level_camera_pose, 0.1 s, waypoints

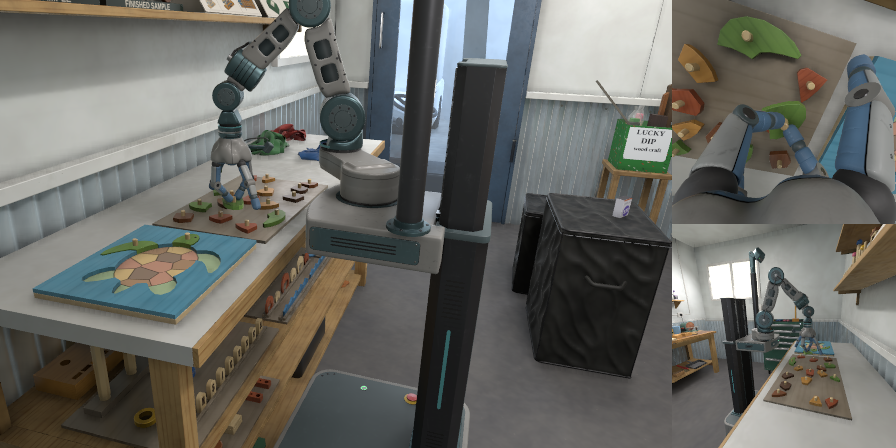R -260 422 1266, 0 100 0, -73 0 -68, 5, tips 0 -12 155, 106 0 151, 0 12 156, -106 0 152. Base. Camera 1309, 1 36 93, 100 -3 0
R435605566500600500427500432005t500500500i500500500m500500500r500500500 B500500500

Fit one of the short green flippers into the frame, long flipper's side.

R428604554500600500414500448000t500521486i493500504m500466474r507500504
